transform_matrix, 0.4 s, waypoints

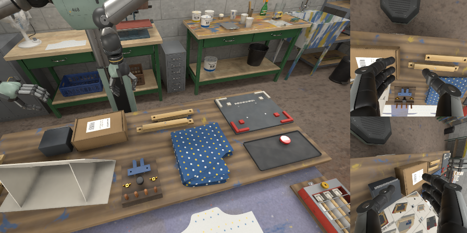R 504 -261 216, -2 70 -71, -2 71 70, 59, tips 0 -39 145, 23 37 147, 0 37 146, -23 38 147. L 505 125 223, 1 3 -100, -1 100 3, 59, tips 0 39 145, 23 -38 147, 0 -38 146, -23 -38 147. Base. Camera 1235 211 717, -69 15 -71, 23 97 -1
right matrix: -1.000 -0.018 -0.022 0.504 -0.029 0.713 0.700 -0.261 0.003 0.701 -0.714 0.216; gripper: 0.059; thumb: 0.000 -0.039 0.145; index: 0.023 0.037 0.147; middle: 0.000 0.037 0.146; ring: -0.023 0.038 0.147
left matrix: -1.000 -0.007 0.010 0.505 -0.006 0.999 0.032 0.125 -0.011 0.032 -0.999 0.223; gripper: 0.059; thumb: 0.000 0.039 0.145; index: 0.023 -0.038 0.147; middle: 0.000 -0.038 0.146; ring: -0.023 -0.038 0.147
base: 0.000 0.000 0.000

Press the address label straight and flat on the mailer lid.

right matrix: -1.000 -0.018 -0.025 0.503 -0.031 0.712 0.702 -0.260 0.005 0.702 -0.712 0.216; gripper: 0.060; thumb: 0.000 -0.040 0.145; index: 0.023 0.038 0.147; middle: 0.000 0.038 0.146
left matrix: -1.000 -0.006 0.013 0.503 -0.006 1.000 0.026 0.125 -0.014 0.026 -1.000 0.223; gripper: 0.060; thumb: 0.000 0.040 0.145; middle: 0.000 -0.038 0.147
